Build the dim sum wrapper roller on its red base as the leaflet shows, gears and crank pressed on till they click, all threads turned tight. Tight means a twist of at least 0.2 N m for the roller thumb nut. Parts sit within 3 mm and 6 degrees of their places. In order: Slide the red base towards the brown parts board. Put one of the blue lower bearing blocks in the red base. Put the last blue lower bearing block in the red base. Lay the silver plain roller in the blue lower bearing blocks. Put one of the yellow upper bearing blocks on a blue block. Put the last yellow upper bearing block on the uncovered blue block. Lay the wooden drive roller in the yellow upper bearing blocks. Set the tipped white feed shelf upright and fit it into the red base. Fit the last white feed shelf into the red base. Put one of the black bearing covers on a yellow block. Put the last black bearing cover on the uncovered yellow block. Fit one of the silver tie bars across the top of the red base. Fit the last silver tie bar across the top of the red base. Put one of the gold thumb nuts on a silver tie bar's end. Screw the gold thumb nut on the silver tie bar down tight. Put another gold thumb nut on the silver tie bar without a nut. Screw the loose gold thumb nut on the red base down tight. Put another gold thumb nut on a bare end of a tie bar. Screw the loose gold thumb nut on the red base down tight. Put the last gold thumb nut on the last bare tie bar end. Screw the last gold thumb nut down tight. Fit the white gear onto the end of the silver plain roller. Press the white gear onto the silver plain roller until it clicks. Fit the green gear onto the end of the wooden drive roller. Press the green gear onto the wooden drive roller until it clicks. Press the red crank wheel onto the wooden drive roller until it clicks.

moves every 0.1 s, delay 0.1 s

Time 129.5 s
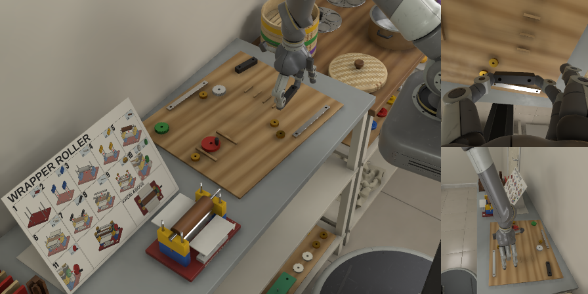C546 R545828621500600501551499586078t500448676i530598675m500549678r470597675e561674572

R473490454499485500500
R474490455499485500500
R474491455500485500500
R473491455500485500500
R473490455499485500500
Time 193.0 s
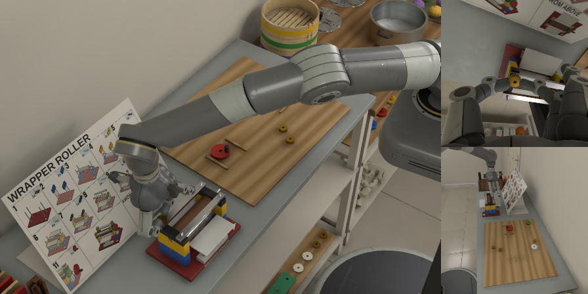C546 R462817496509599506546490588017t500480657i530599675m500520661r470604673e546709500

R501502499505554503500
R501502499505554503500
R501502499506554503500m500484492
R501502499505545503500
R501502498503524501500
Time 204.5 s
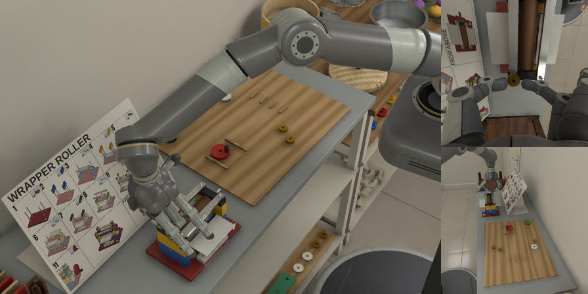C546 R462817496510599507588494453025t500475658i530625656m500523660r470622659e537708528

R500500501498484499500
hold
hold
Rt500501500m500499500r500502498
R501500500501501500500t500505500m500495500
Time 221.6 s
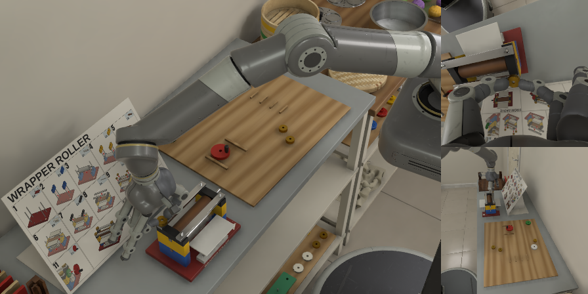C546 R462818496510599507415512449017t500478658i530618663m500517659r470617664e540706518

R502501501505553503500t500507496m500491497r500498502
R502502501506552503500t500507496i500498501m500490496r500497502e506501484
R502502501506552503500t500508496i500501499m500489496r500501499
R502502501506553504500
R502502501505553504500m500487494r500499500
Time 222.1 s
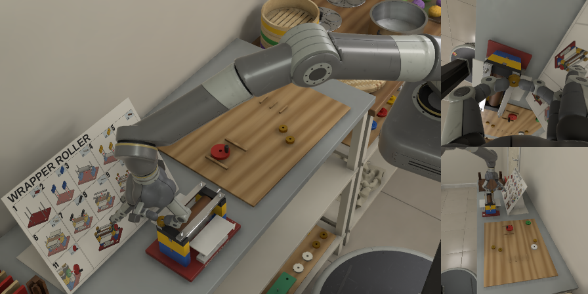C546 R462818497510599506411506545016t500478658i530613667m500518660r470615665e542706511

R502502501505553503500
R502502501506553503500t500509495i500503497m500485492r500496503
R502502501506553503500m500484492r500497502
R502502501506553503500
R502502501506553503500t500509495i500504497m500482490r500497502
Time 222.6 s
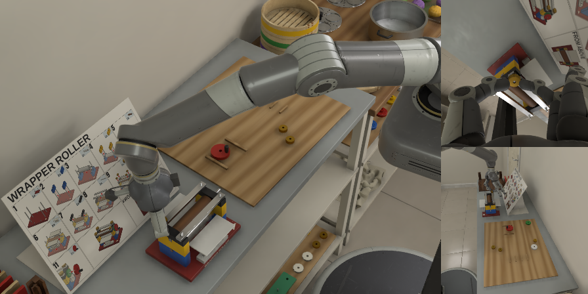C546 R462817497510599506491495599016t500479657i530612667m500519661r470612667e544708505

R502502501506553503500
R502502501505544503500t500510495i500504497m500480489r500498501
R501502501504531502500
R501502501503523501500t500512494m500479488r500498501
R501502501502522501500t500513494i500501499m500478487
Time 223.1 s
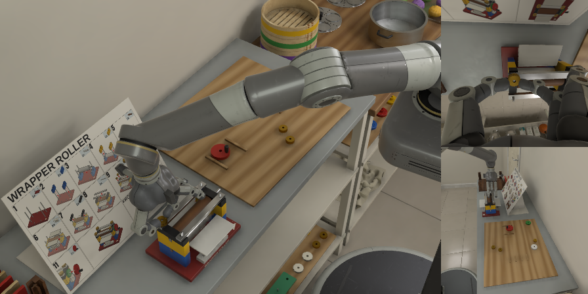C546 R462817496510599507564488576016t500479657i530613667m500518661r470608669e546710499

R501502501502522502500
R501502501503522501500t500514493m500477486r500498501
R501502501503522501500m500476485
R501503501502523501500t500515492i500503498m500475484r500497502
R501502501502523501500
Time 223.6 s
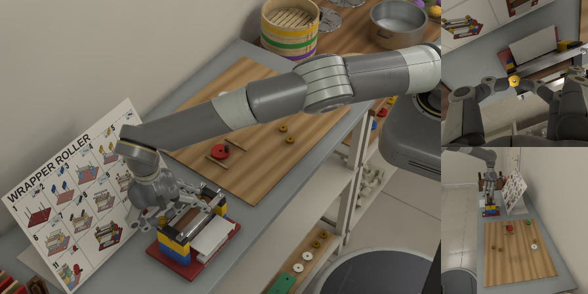C546 R462817496509599507589489543017t500478658i530610669m500518661r470606670e547712496

R501502502503522501500t500516491m500474483
R501502502503522501500
R501502501502522501500t500517491i500499500m500473482r500498501
R501502501501515501500
R501502502501507500500m500472481r500497501
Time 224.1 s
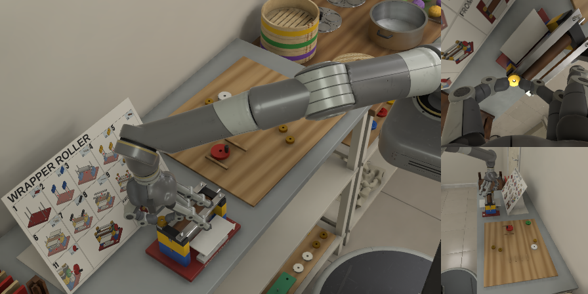C546 R462817496509599506599490505016t500479658i530612667m500518661r470604672e548714493

Rt500518490i500495503m500471480r500498501
Ri500493505r500498501
Rt500519489i500492505m500470479
hold
Ri500498501m500469478r500498501
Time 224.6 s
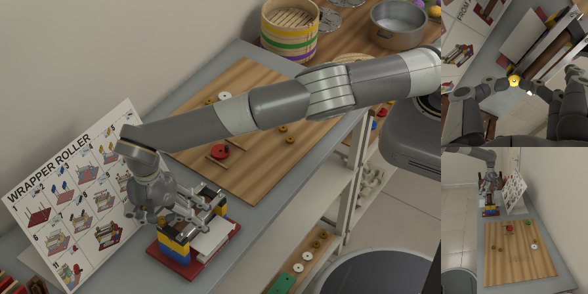C546 R462817496509599507600490502016t500479658i530605672m500518661r470601673e548714493

R501502501501506500500t500520488i500497501m500468477r500497502
R501502501501513500500t500519489i500496502m500470478r500495502
R501502501501512500500t500518490i500496502m500471480r500495502
R501502501501507500500t500517491i500495502m500472481r500496502
Rm500473482
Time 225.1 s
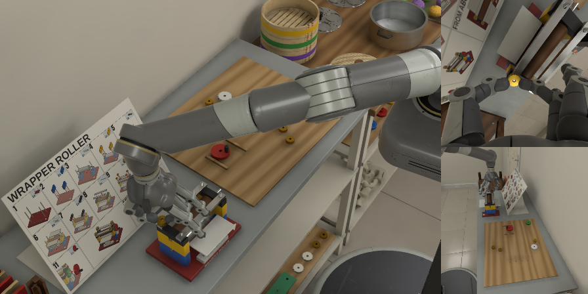C546 R462817496510599506599491488016t500479658i530600674m500518661r470596675e548715492

Rt500516491i500496502
Rm500474482
hold
Rt500514493m500476485
R501502500500499500500t500507497m500488494
R501502500500496500500t500499500i500501500m500500501
R501502500498484498500t500498500m500502500
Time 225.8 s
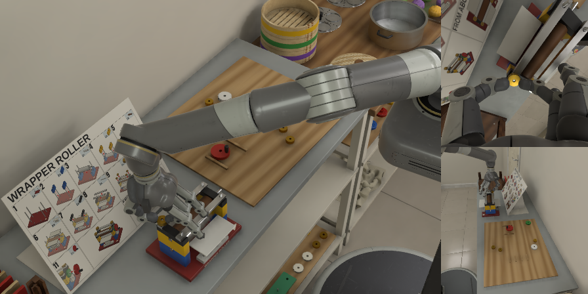C546 R462817496509599507599491488016t500478658i530595676m500518661r470595676e549715492

R501502500497468497500t500497500m500503500
R501502501496459497500t500495500m500505500
R501501501496457497500m500505500
R500499501495457497500
R499499501495458497500t500499500i500513493r500514492
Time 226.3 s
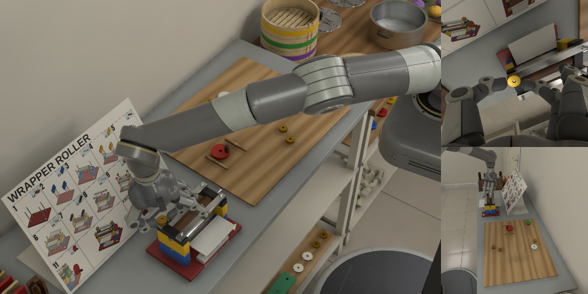C546 R463818496510599507585488551025t500474658i530596676m500522661r470595676e547712495

R500500501496458497500t500501500i500515491r500520489
R500500500496458498500i500522485m500500499r500523486
R500499500497470498500i500516488r500517488
R500499501498488499500i500513490r500511491
Ri500508494
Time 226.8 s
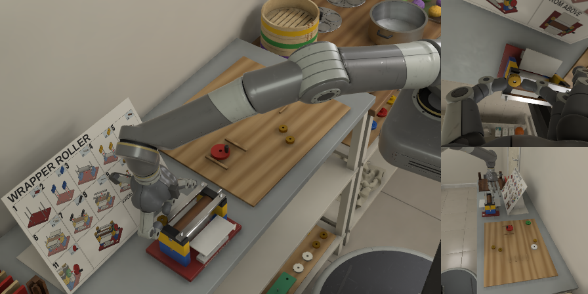C546 R462818497510599507534490593026t500474658i530618662m500523660r470619662e545709501

Rr500504497
Rt500501500i500502498m500499500r500502498
R501500501500501500500t500505500m500495500
R501500502501502500500
R501500502501503500500m500495500
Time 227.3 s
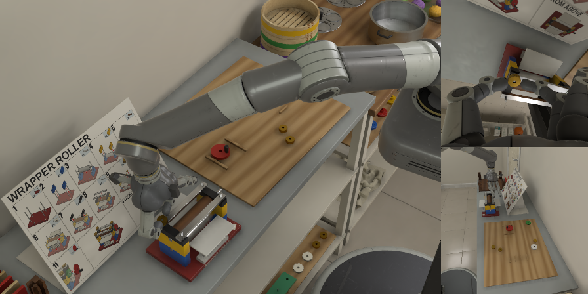C546 R463818497510599506535490593022t500476658i530622660m500521660r470624657e545709501

R501500501500503500500t500499500m500495500
R501501501500508501500t500500499m500499500
R501501501501516501500t500502498i500502498m500496498r500498502
R501501500502520501500t500505498i500501499m500496498r500496504
R500501501503521501500i500501499r500495504e503506491
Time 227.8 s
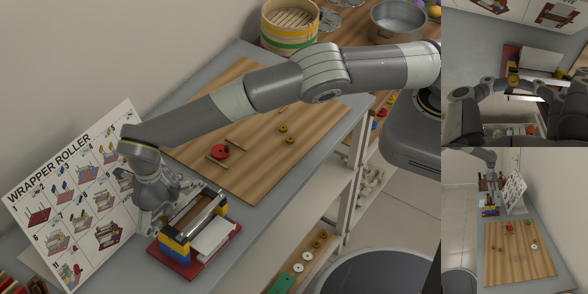C546 R463818497510599506555489583017t500477658i530620661m500517659r470623658e546709500

R500500501503521501500t500504499i500501499r500495504
R500501501502522502500
R500501502502522502500m500495498r500498502
R500501502502522501500t500505498i500502499m500494497r500498502
R500501502503522501500m500493497r500497502
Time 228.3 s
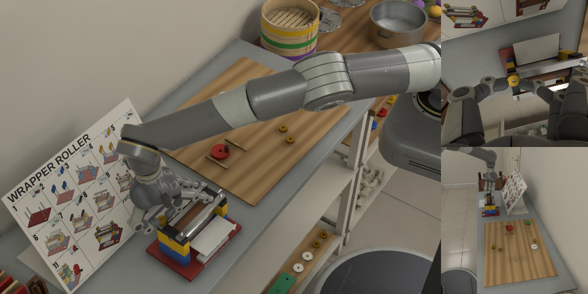C546 R463818497510599506581488557017t500477658i530618663m500518660r470618662e547711496

R501501502503522501500i500501499
R501501502502521501500t500506497i500499501m500492496r500498501
R501501502502521501500i500496503m500492496r500499501
R501501502502522502500t500507497i500497502m500491496r500498501
R501501501502522502500t500508497i500499500m500490495r500498502
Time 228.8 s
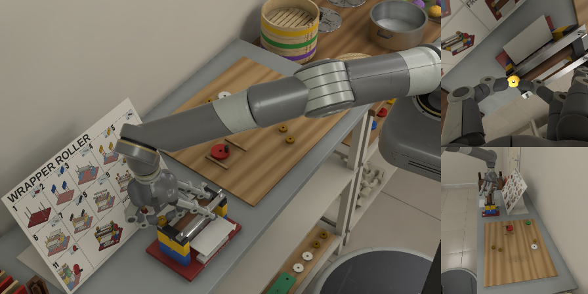C546 R463818497510599506598489516017t500477658i530616664m500517660r470615665e548713493

R501501502502515501500t500508496i500498501m500489494
R501502502501507500500t500509496i500496503m500488494r500498501
hold
Rt500509496m500487493r500498501
hold
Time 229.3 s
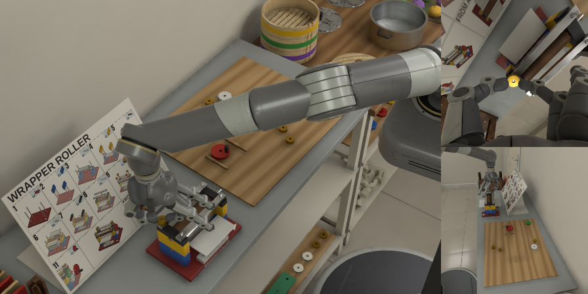C546 R463818497509599506600491501017t500477658i530612667m500517660r470612667e549714492

Rt500510496i500498501m500485492r500499501
hold
R502502502501506500500t500511495i500497502m500484491r500497502
R502502502502513500500t500512494i500497502m500483490r500497502
R502502501501512500500i500496502r500496503
R501502501500506500500i500496503m500482489r500496503
Rt500513494i500496503m500481489r500495503
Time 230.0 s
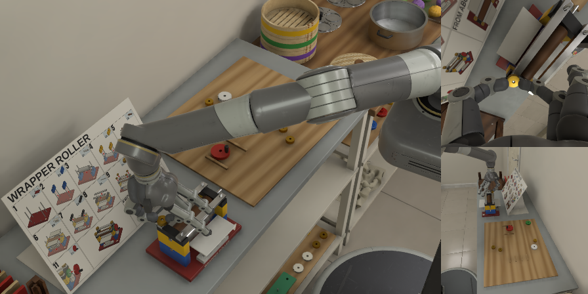C546 R463818497510599506599491487016t500477658i530607670m500517660r470608669e549715491

Ri500495503m500481488
Rt500514493i500497502m500480487r500497502
Ri500498501m500479487r500496502
Rt500513494i500498501m500480488r500496502
Rt500506497i500499500m500491495r500499500
Rt500499500m500501500r500503499
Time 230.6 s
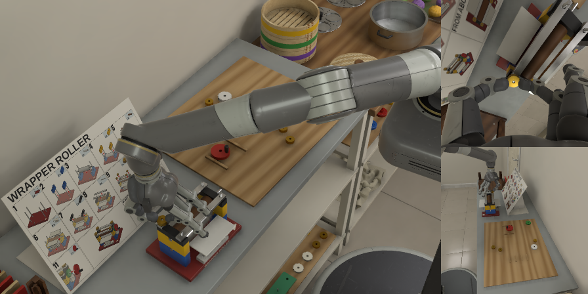C546 R463818497510599506599491487016t500477658i530602673m500517660r470601674e549715491

Rt500498500i500501499m500502500
R502501501t500497500m500503500r500502499
R501494500t500495500i500501500m500505500
R501484500t500491501i500509495m500510500r500507495
R505474505500496500500t500494500i500514491r500514491
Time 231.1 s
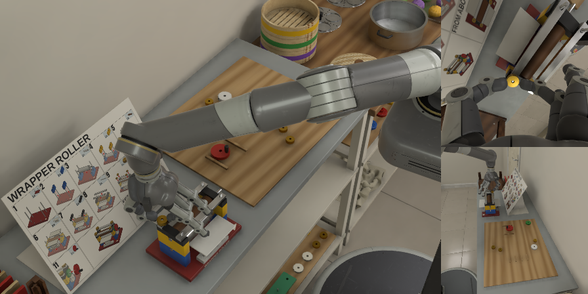C546 R463815497510599506599491487026t500473658i530604672m500522660r470604672e549713491

R511469512500491500500t500497500i500516489r500516489
R519478522500483501500i500514490r500513490
R528495533500475501500i500509492r500507494
R534508538499471500500i500505496
R534511540499470500500i500503497r500505496
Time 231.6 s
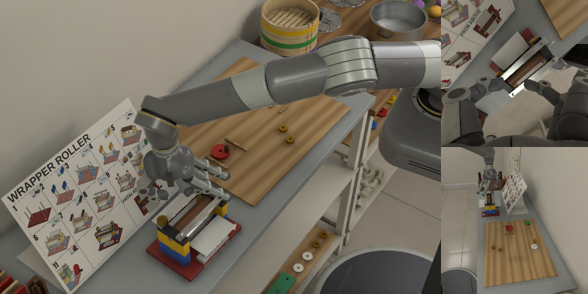C546 R473807509506600508598493517035t500470657i530621660m500528660r470619662e556698491

R534512540499470500500i500503497r500505496
R535512539499470500500i500504496r500504496
R534512539499470500500i500505496
R534512540500470500500i500503497r500502498
R534512539499471500500i500504496r500504496
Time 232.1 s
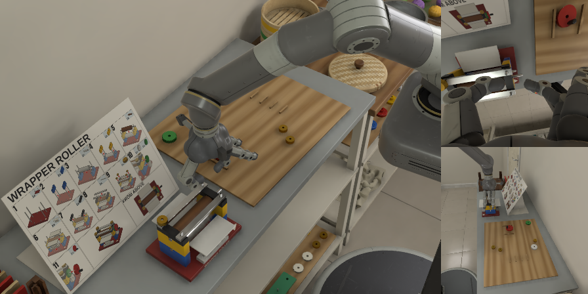C546 R491814530500600507572495569035t500470658i530623659m500528660r470621660e561680502

R534512539499471499500i500501499
R534512540499470499500
R533512539499470499500r500503497
R534512539499471499500
R534512540499471499500
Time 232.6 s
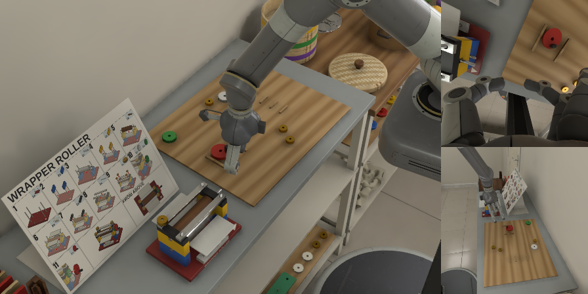C546 R510821552497600505523496597035t500470658i530625657m500528660r470621660e562670524

R533512539499471499500
R532512538499471499500r500503497
R533512538499471498500
R534512539499471498500
R534512540499470499500r500503497
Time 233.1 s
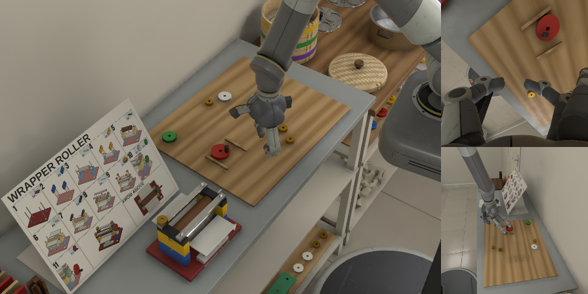C546 R528828573498600502468498595035t500470658i530625657m500528660r470620661e563667552

R533512540499470499500
R531513537500473498500r500503497
R528514533500476498500r500503497
R520516523500482499500r500506494
R511517512500491500500
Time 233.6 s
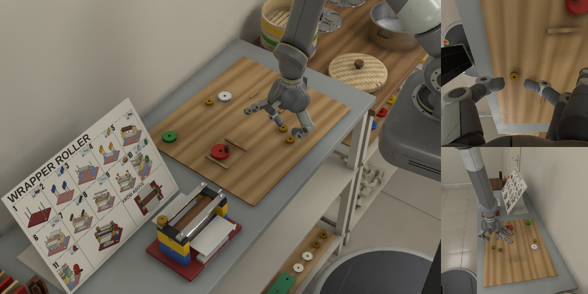C546 R545835593500600500425500566035t500470658i530625657m500528660r470617663e568670577

R504513504500497500500
hold
hold
R500500501
hold
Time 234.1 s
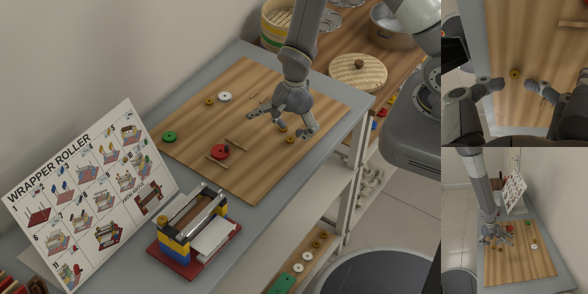C546 R546839595500600500422500562035t500470658i530625657m500528660r470619662e567674583

hold
hold
R500501500
R500507500
R501513501
R502518501
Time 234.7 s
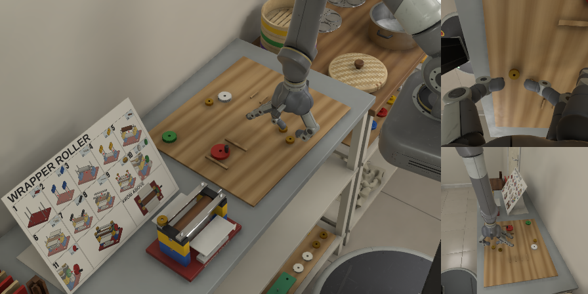C546 R546842595500600500422500562035t500470658i530625657m500528660r470619662e565677584

R502519501
R501518501
R500514501
R500508500
Rr500506495
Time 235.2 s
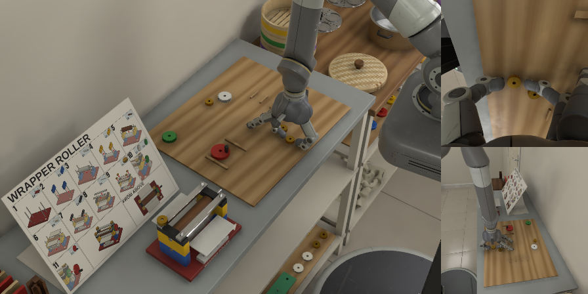C546 R547850595500600500422500562035t500470658i530625657m500528660r470619662e561684587

Rm500500501r500506495
Rt500500501r500506494
Rt500503501m500497501r500503497
Rt500504501m500496501r500501499
Rm500496501
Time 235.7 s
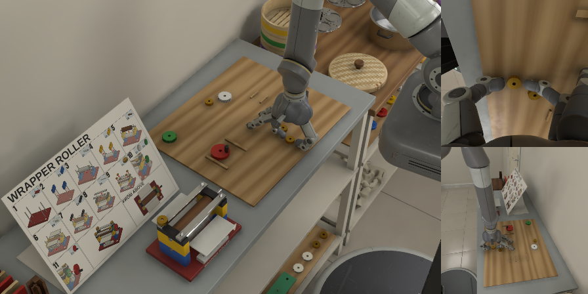C546 R547850595500600500422500562035t500470657i530625657m500528659r470625657e561684587

Rt500504501m500496501r500499501
Rm500496501
Rm500496501
Rt500503500m500496500
Rt500503500m500495500
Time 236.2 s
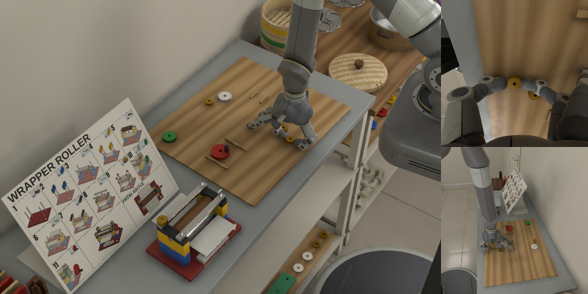C546 R547850595500600500422500562024t500474658i530625657m500522660r470625657e561684587

Rt500504500
Rt500500499m500499500
Rt500502499i500495504m500495498r500495504
Rt500505497i500493506m500491495r500493506
R500501500i500493506m500490496r500493506
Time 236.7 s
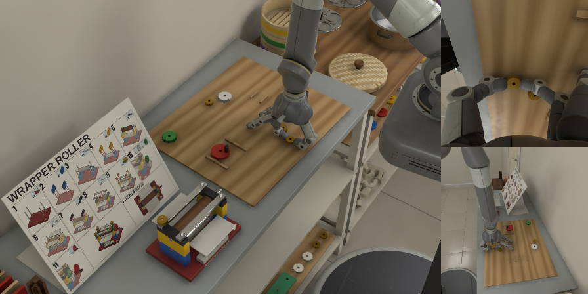C546 R547850595500600500422500562021t500475657i530624658m500520659r470624657e561684587

R500497500t500507498i500492506m500490496r500492506
R501492499i500492506m500490496r500492506
R501486499t500506499i500492506m500492497r500492506
R500481497500498499500t500503499i500492505m500495498r500492505
R500474489500492499500t500502499i500492505m500496498r500492505
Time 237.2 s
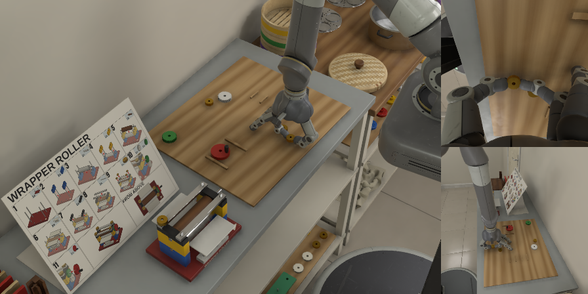C546 R547847595499600500422500562019t500477657i530613666m500518659r470614666e563681586

R501470477500484500500t500503499i500492505m500494498r500492505
R501474463500475500500t500504499i500492505m500493497r500492505
R501481453500468500500t500505498i500492505m500491496r500492505
R498485450500465500500t500506498i500493503r500492504
R495485449500465499500t500506497i500496502m500489495
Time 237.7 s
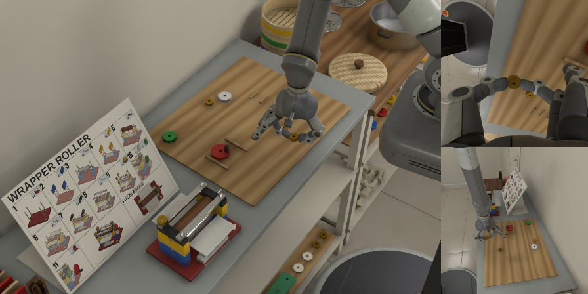C546 R547834580499600500405499530019t500476658i530602673m500519660r470602673e568668572

R492485450500466499500i500497501
R489485450500466500500t500507497i500497501m500488494r500497501
R485485451500467500500
R481485453499468499500
R477486455499469499500
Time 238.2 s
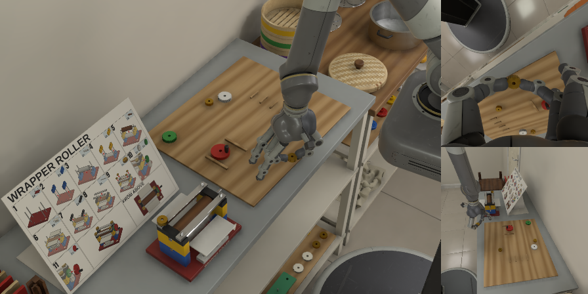C546 R541825550500600501409500459018t500477657i530595676m500518660r470595676e570661552

R474487457499470500500
R469487458499471500500
R466488460500473500500
R464489463500475500500
R462490465499476500500
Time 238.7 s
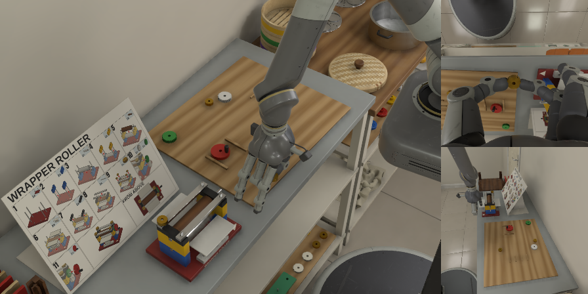C546 R527818529500600501440501420018t500477657i530595676m500518660r470594676e569662548

R459490467499477500500
R458490469499479501500
R457490469500480501500
R457491470500480500500
R457491470499480500500
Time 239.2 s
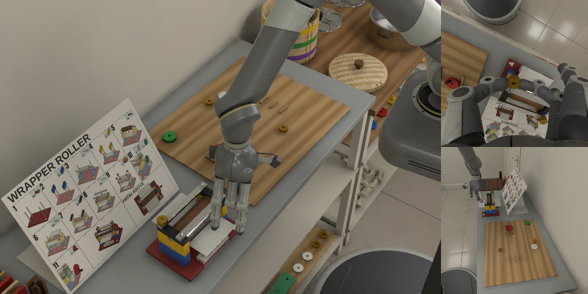C546 R505812510500600500479501402018t500477657i530595676m500518660r470594676e560669545

R457491471499480501500
R457491470500479501500
R458492470500480501500
R462500473500482501500
R469509479500485501500
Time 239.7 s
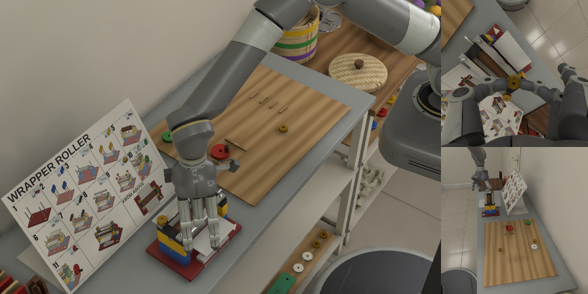C546 R481808494501600500518500402018t500477657i530595676m500518660r470594676e548683540

R482516488500491501500
R493517496
R499510499
R500503500499500501500t500506498m500490496
Rt500504499i500499500m500493497r500499500
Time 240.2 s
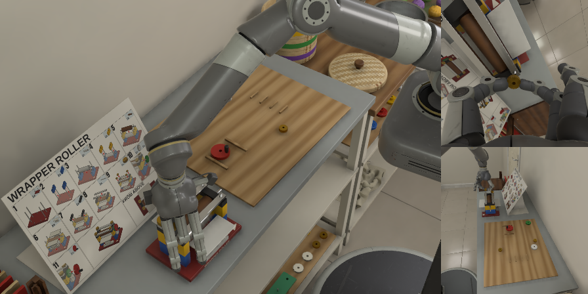C546 R472814487500600501533501405018t500477657i530595676m500518660r470594676e542694535

Rt500503499i500501500m500495498r500501500
Ri500502499r500502499
Rr500503499
Ri500502499m500494497
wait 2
R503503500500499498500
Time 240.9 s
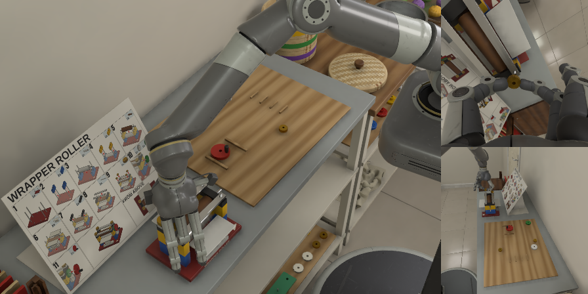C546 R472814487500600500533500406019t500476658i530597675m500519660r470597675e542694535

R505506500499499497500
R503507500499499498500
R501507501
R500507500
R500506500
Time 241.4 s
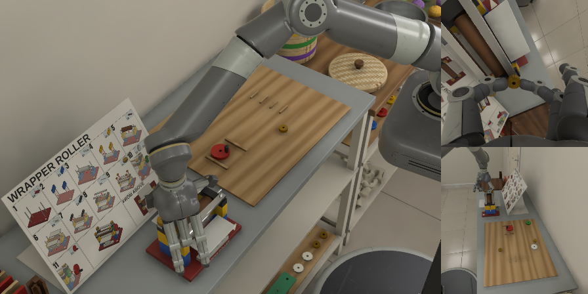C546 R473818487503600499534498406019t500476658i530597675m500519660r470597675e541696536

R500503500
R500501500
Rm500493497
Rm500494497
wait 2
R500500501500499500500t500502500m500497499
R500500501500498500500t500500499m500499500
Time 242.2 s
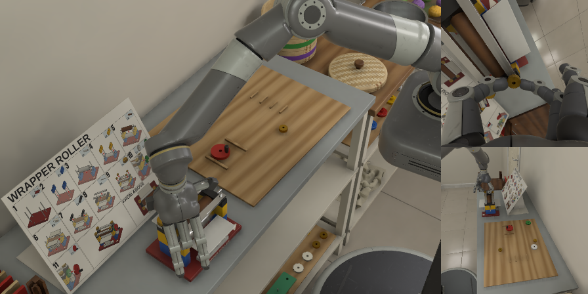C546 R473819487503600499534498406019t500477658i530597675m500519660r470597675e540697536

R500499500500500500500t500498500m500501500
R500499500501502500500t500497500m500502500
R502497500507501499500
R503495499512496499500
R502495498509479498500t500500499m500500499e499506488
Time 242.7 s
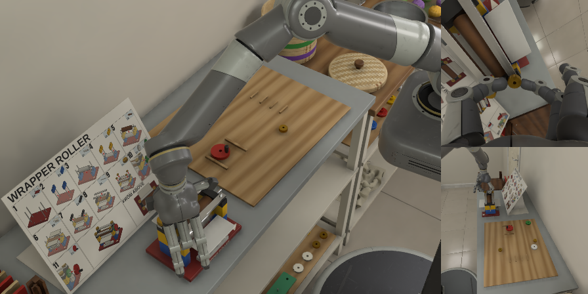C546 R473818488503600503534502406024t500474658i530597675m500522661r470597675e541697533

R501498500502461496500t500501500i500510495m500501500r500510494
R500500503499452494500t500501500i500513493r500513493
R501500501499451494500i500516490r500516490
R501500498499464496500i500514491r500513492
R500500500499484498500i500512491r500512491
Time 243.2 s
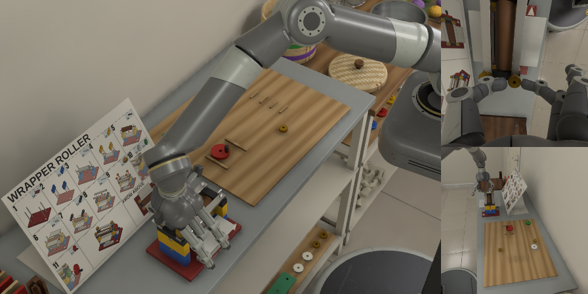C546 R474817487504599512590502456025t500474658i530611668m500522660r470610668e539700533

R500500501i500510493r500510493
Ri500507494r500508494
Rr500505496
Rr500502498
Rt500505500i500502498m500495500r500501499
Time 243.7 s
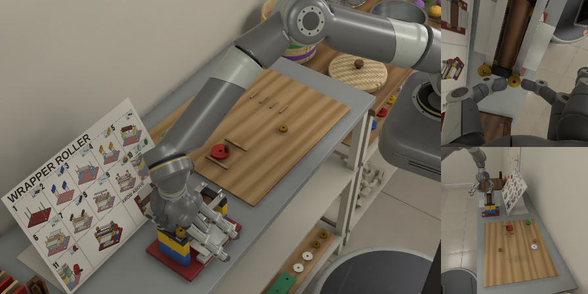C546 R474817487504599512593501463025t500475658i530623658m500522660r470624658e539700533

R500500501500501501500i500501499
R500500500500502501500t500505500m500494499
R500499500500503500500t500500499m500497498
R500500500500508501500t500503498i500495504m500492496r500499501
R501501500501526503500t500506496i500493506m500488493r500495504e507490481
